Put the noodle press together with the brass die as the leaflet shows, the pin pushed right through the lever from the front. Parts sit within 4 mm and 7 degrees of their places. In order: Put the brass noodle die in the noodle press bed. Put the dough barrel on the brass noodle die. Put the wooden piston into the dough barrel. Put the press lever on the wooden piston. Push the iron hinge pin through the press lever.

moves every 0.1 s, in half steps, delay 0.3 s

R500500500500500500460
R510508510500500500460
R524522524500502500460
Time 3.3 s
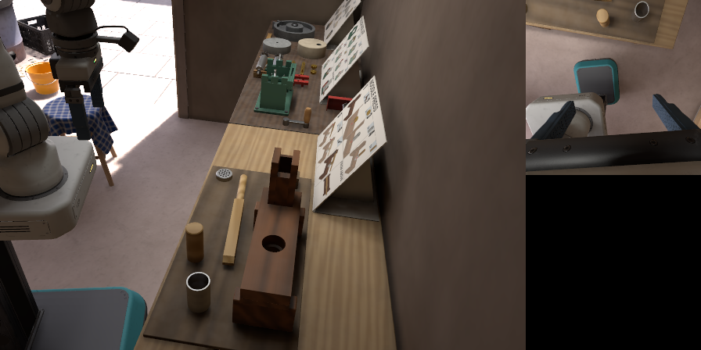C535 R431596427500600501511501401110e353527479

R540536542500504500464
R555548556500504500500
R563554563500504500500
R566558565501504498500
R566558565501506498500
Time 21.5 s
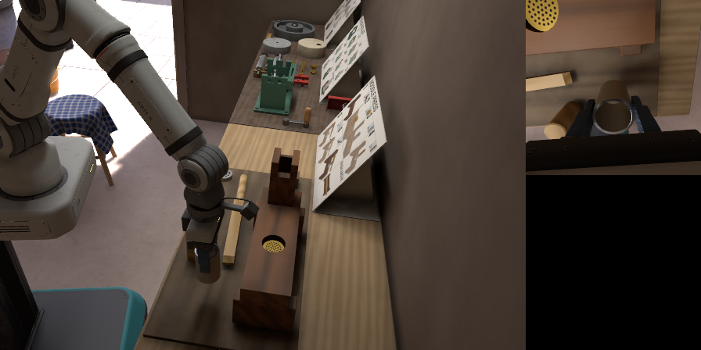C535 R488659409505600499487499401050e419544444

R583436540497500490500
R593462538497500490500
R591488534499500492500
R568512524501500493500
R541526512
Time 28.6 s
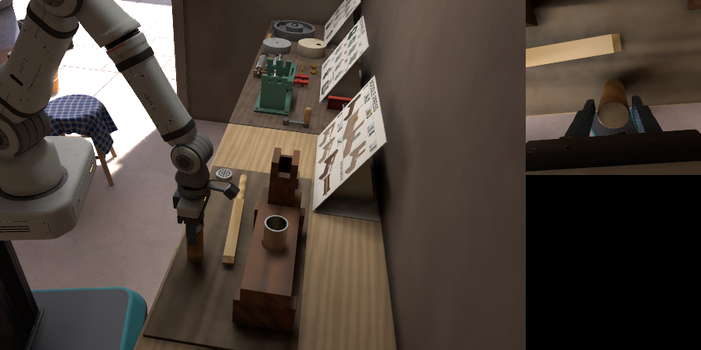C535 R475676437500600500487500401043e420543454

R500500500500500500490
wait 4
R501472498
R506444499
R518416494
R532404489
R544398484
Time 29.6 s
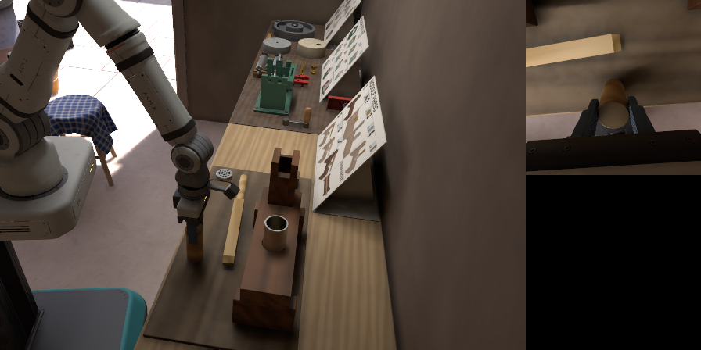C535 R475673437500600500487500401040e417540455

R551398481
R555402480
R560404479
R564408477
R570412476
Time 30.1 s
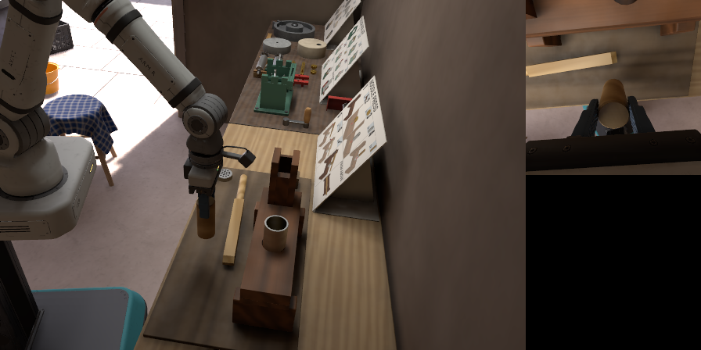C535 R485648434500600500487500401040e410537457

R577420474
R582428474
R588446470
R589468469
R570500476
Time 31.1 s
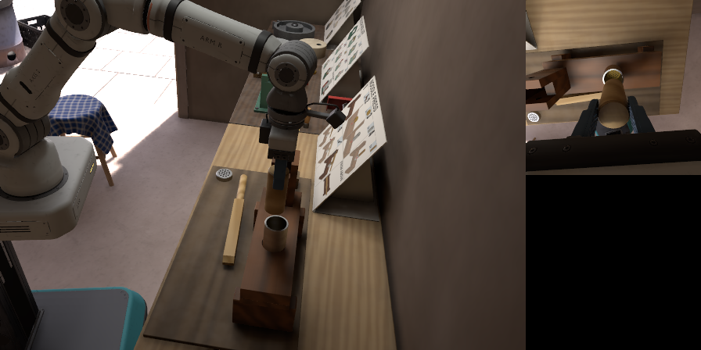C535 R520622422500600500487500401040e432552450

R500504500
R500518500
R500532500
R500532500
R500524500
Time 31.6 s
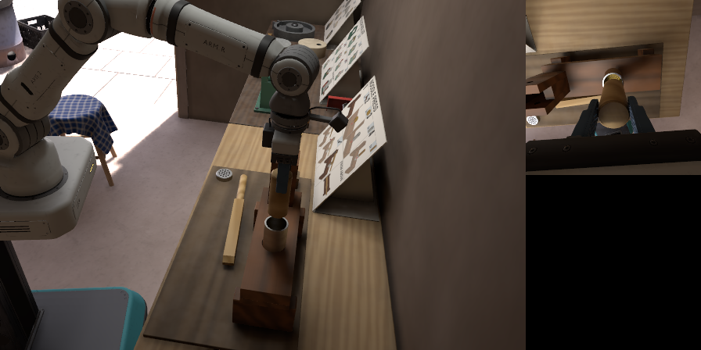C535 R521623422500600500487500401040e432552450

R499516502
R500514500
R500516500
R500518500
R500526500
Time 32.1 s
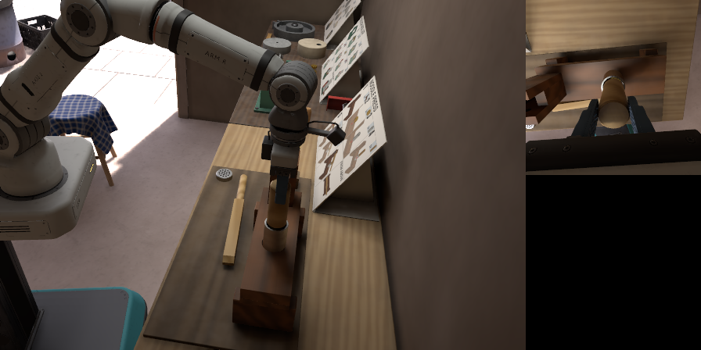C535 R521630422500600500487500401040e433553450

R500536500
R500544500
R500546500
R500544500
R499542502
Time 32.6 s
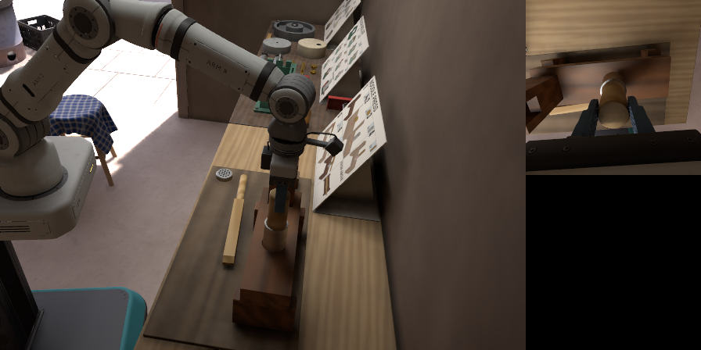C535 R521637422500600500487500401040e434555449

R499534502
R500522500
R500510500
hold
hold
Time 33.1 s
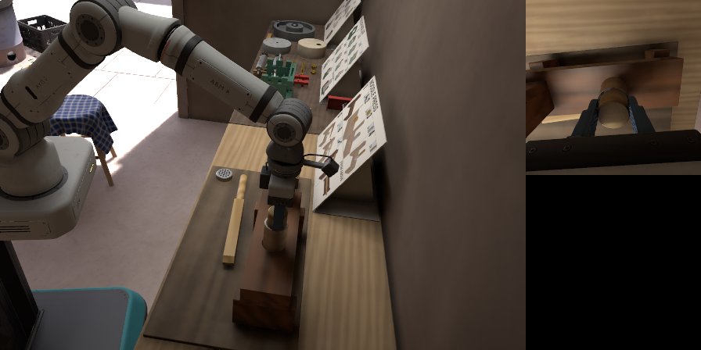C535 R521648422500600500487500401040e437557449

R500500500501500498517
hold
hold
R500500500
hold
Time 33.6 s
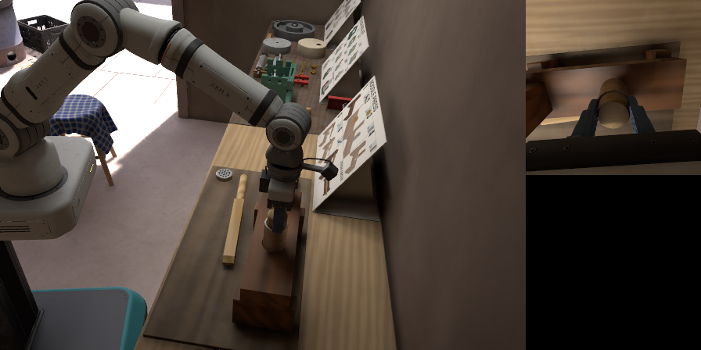C535 R521649422501600501487501401049e437557449

hold
hold
hold
R500478500500500500497
R497458500500502500500
R486450512500510500500
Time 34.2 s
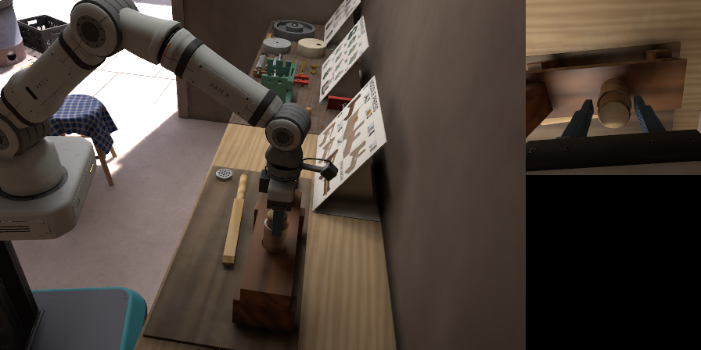C535 R521649422501600501487501401057e437557449

R472460526501520498500
R454470548500536497500
R440480565501552496500
R439496574501562496500
R446512574502564494500
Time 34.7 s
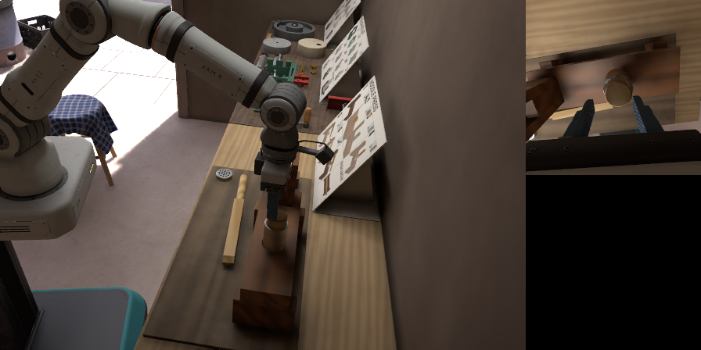C535 R514639429503600500468501405054e429549452

R456528575504564495500
R461538574505564494500
R468548572505566494500
R475556570507566495500
R481568569507564495500
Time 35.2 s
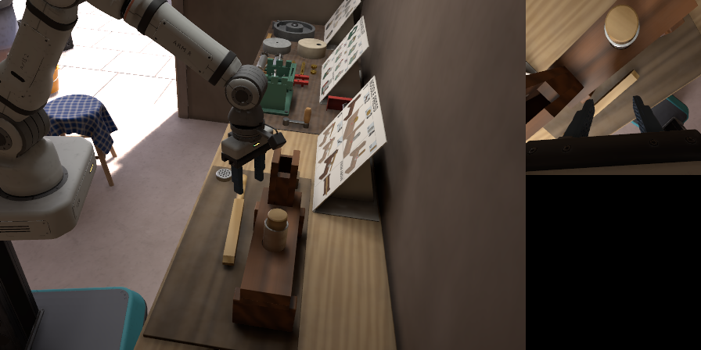C535 R503643447508600500425505434054e417539462

R488578567507564495500
R493586563508560493500
R498588554508554493500
R500574538505538497500
R503552522504524498500
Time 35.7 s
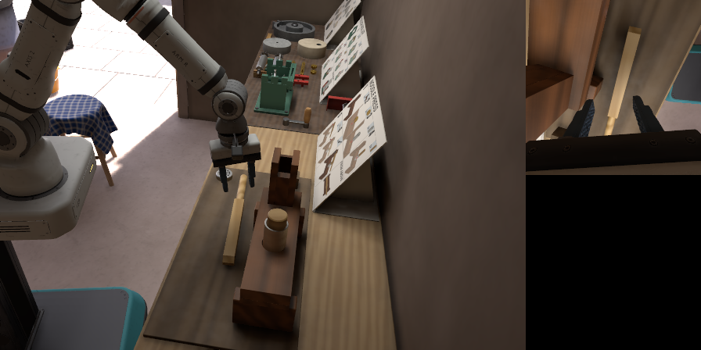C535 R498664466513599499401512491054e420541468

R501528508
hold
hold
R500498500
R500502500
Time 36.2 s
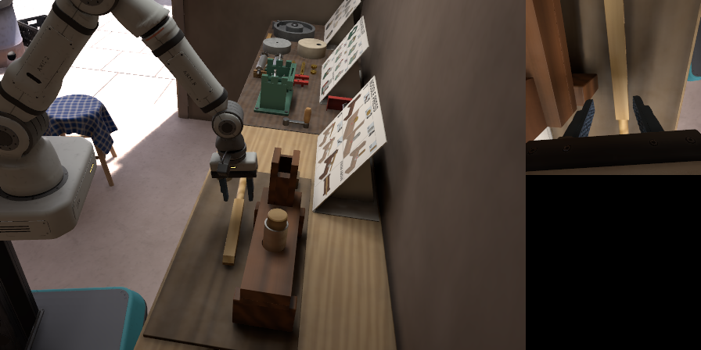C535 R498674470514599499401514506054e427546471

R498518499
R495538496
R497554495
R498560496
R498560499
R500556500
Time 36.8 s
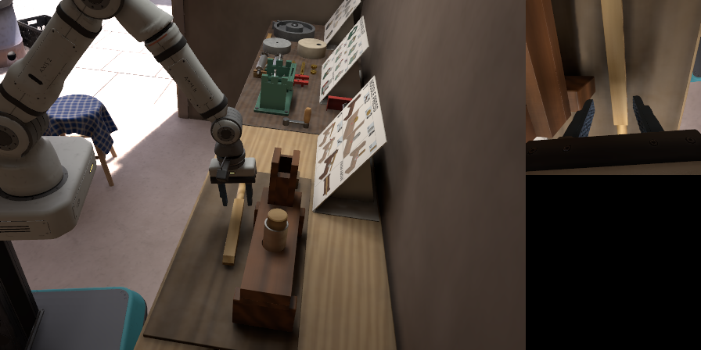C535 R498680469514599499401514506054e431549470

R500544500
R500530500
R499514502
hold
hold
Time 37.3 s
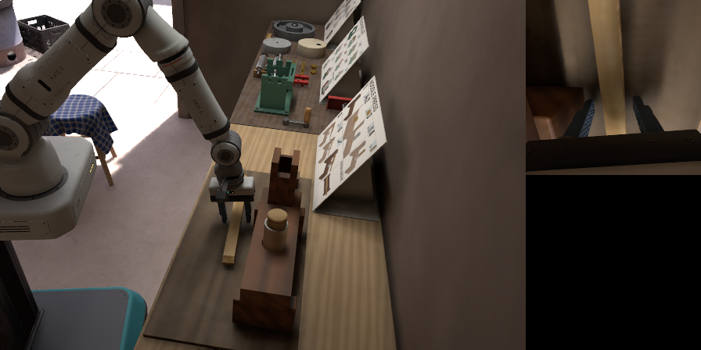C535 R498694469513599499401514506054e439556470

R500502500500500500460
R500502500500502500460
R500502500500502500460
R503500500500500500460
R503500500500500497463
R500500500
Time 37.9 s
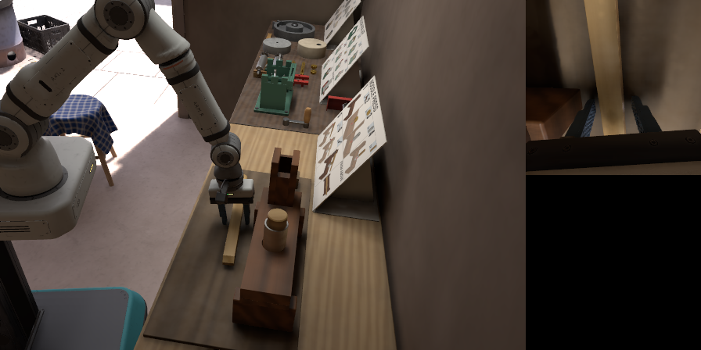C535 R497694469513599499401513507042e439556470

R498500499500500500500
hold
R500500500
hold
hold
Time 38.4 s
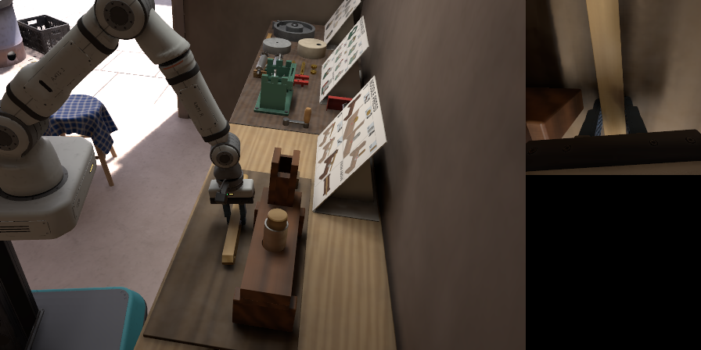C535 R498694469514599499401514507028e439556470

R498474499
R493448499500496500500
R474420500497480500500
R453410498493460502500
R443416495492446504500
R439430493492440504500
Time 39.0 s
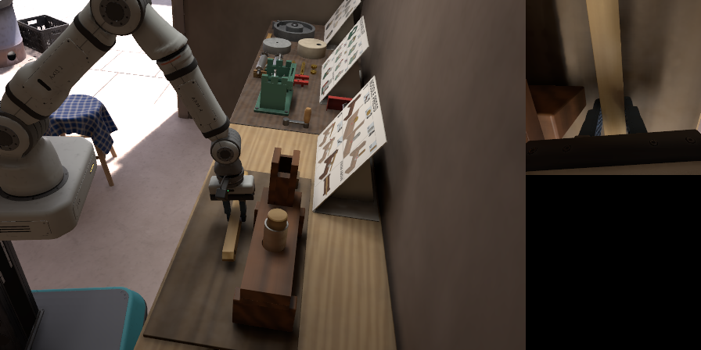C535 R497687469514599499401514504028e433550470

R443444491493438505500
R446450490493436505500
R453454491492436504500
R460458489492436504500
R464460487493436505500
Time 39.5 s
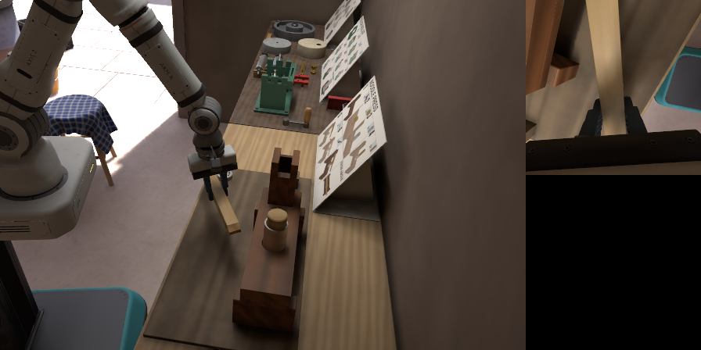C535 R482668468512599499411510455028e413537469

R470462486493436505500
R474464484493436505500
R480464484495436503500
R485464483495436503500
R489464481495436503500
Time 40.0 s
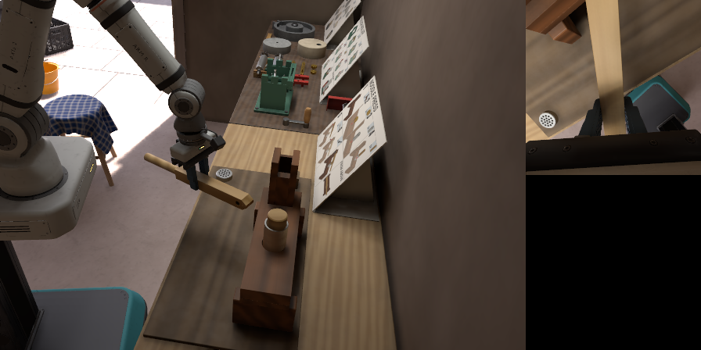C535 R472657464509600499457503410028e401532468

R495464481495436503500
R501466480495436503500
R505466478495436503500
R510466477498436503500
R517466475498436503500
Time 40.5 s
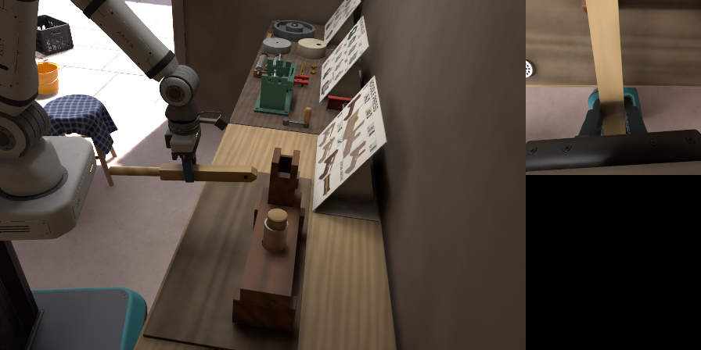C535 R470648460506600500508499400028e394530467

R523464475498436503500
R528464471496436502500
R534464471498436503500
R542464470498436503500
R549464470498436503500
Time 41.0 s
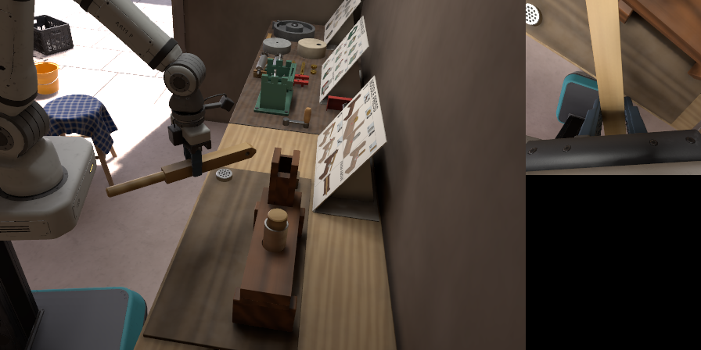C535 R475639453504600500567498425028e394530466

R553464468498438503500
R556466468499444502500
R551474474499456502500
R541482481500470500500
R522488489500484500500
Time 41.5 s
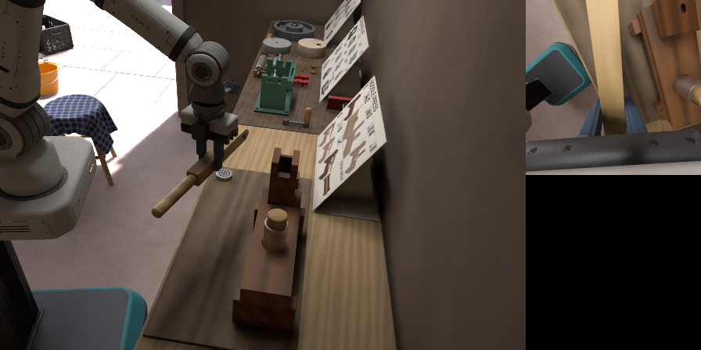C535 R486630445501600500595499468028e403533463

hold
hold
R499500502
R503500500
R517498491500500503500
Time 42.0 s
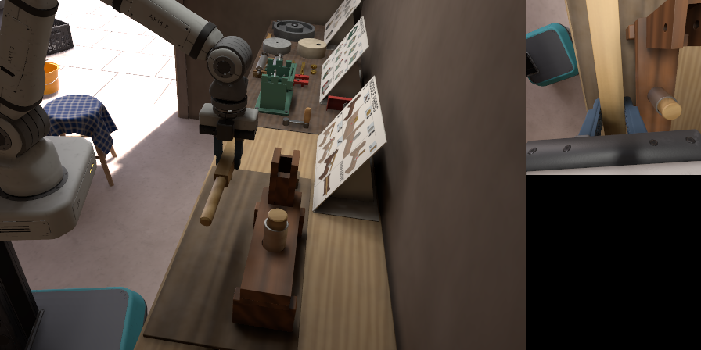C535 R493627442500600500599500487028e407534461

R538496482501500506500
R554496474501500506500
R562496470502500507500
R563496469501500508500
R565498470501500508500
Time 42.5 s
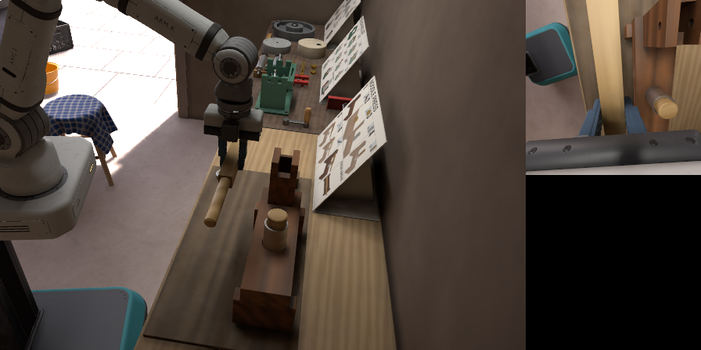C535 R498627439498600500599502487028e414538459

R566502471501500508500
R561504472501500506500
R547512476501500506500
R531518484
R516520492
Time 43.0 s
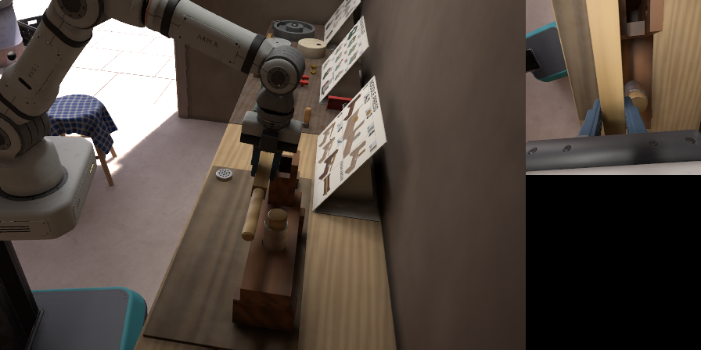C535 R516627431490599502599510487028e433552454

R504516498
R499510502
R500508500
R503504500
R506504499
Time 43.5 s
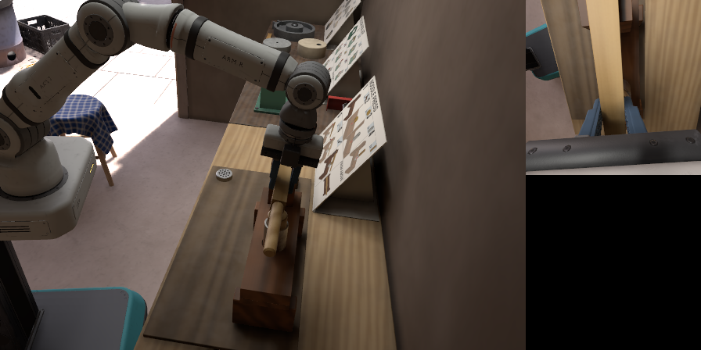C535 R521632429488599502598512487028e438558452

R506506499499500494500
R503512500499502489500
R500518500495504483500
R497522500497504482500
R499528502
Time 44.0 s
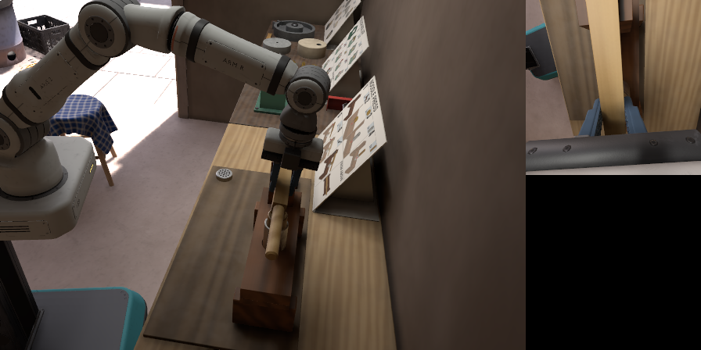C535 R521633429490600502599510489028e437557452

R498528499
R500524500
R500516500498500499500
R500512500
hold
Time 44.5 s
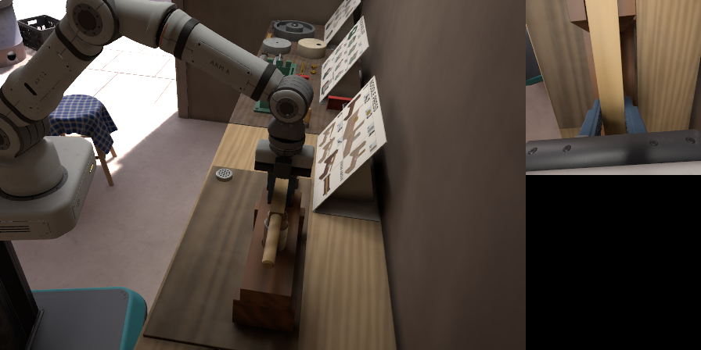C535 R521640429500600501599500487028e434554452

R499500502
hold
R499500502502500501522
hold
hold
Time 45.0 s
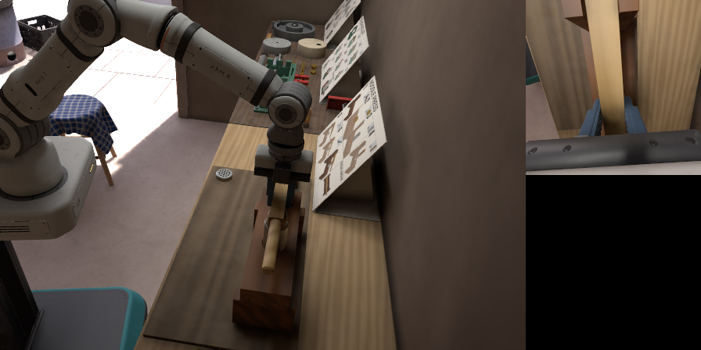C535 R521642429500600499599500487028e434554453

R500500500501500498500
hold
hold
hold
hold
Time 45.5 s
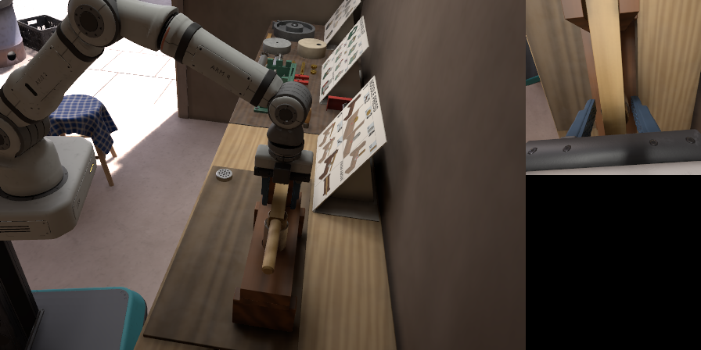C535 R521642429500600500599500487050e435554452

R500478500
R499456502
R502450514
R505458529500502500500
R514462557500504500500
R518464583500508500500
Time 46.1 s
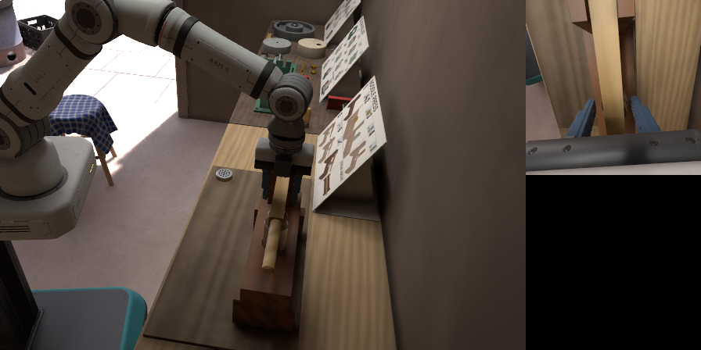C535 R521634431500600500599500487050e433552453

R519470602500512500500
R521478609500516500500
R522488610500520500500
R522496610500524500500
R522508610500526500500
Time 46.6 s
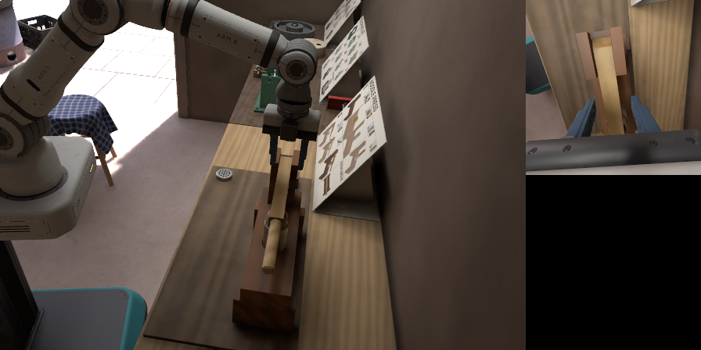C535 R525627451500600500598500479050e433551463

R521516609503530500500
R520524606503534500500
R520532603501536498500
R520540597500538500500
R517546591500538500500
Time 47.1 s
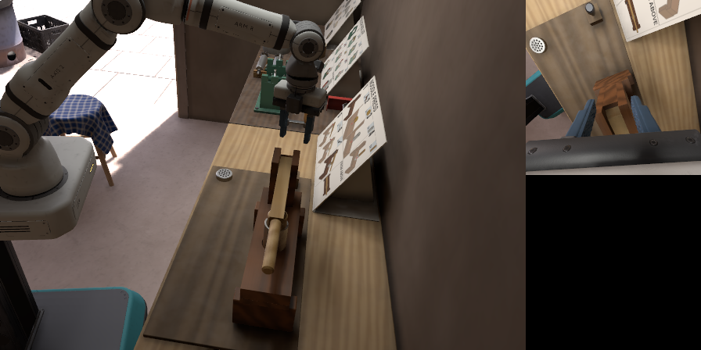C535 R532630482500600500587500451050e438556475

R516550582501538498500
R514554575501538498500
R512558568501538498500
R510564562502538501500
R509568556500538500500
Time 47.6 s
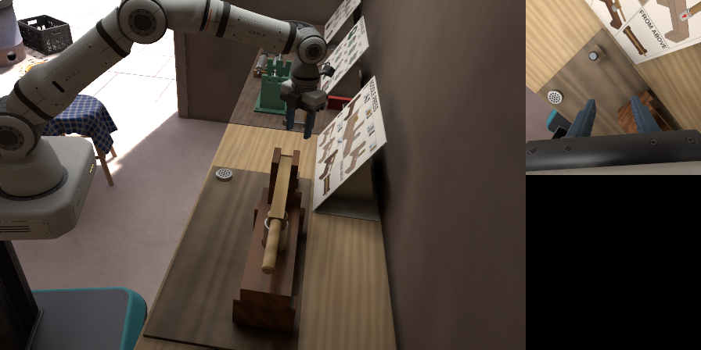C535 R536642503500600499568499427050e445565486

R510570549501536498500
R507562536501528498500
R504548521501518498500
R501526508500508500500
R499510502
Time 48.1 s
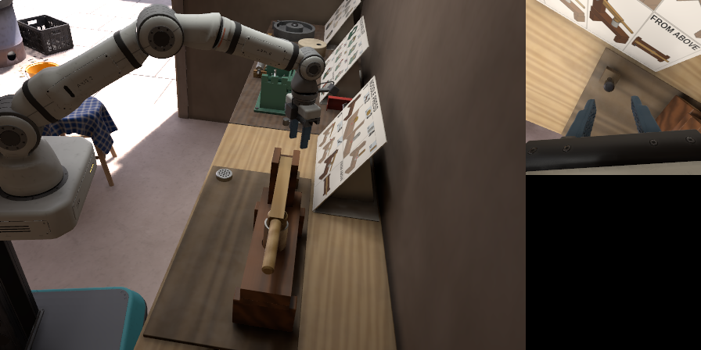C535 R538659517500600500542500409050e451575493

hold
hold
R500498500
hold
R498510499
R498528496
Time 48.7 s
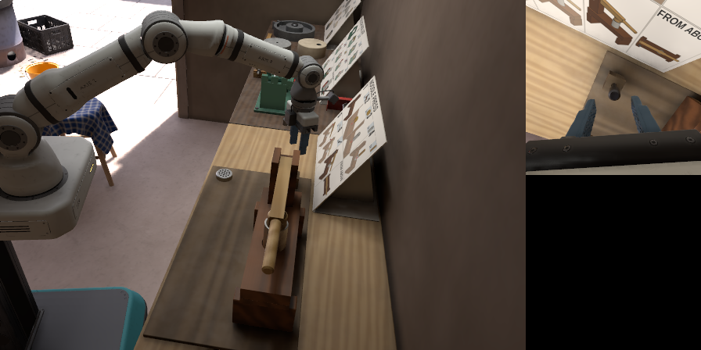C535 R538663518500600500538500408050e451577494

R499546494
R501552496
R498550499
R499538502
R499522502
R500510500
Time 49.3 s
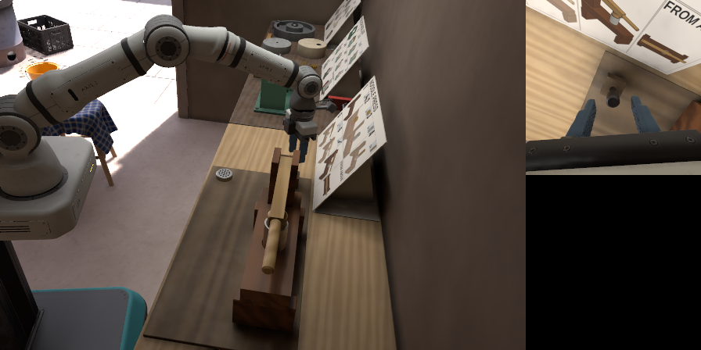C535 R538672517500600500538500408050e453581494

hold
hold
hold
R500498500500502500460
R500498500500502500460
